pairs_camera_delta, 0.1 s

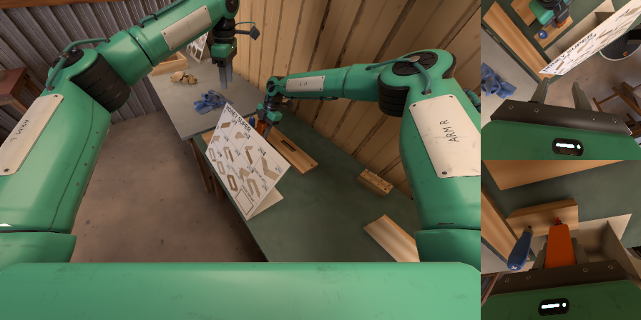R 99 -127 748, -21 72 66, 53 65 -55, 42. L -49 -281 581, 0 64 77, -28 74 -62, 48. Base. Head 0 50. Camera 1458, 0 -64 -77

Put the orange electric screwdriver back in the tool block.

R: position x=+0 y=+3 z=+3 rotation rx=-0.1 ry=+0.0 rz=+0.0 grip=-10 | L: position x=+0 y=+0 z=+1 | base forward=+0 left=+0 turn_left=+0.0
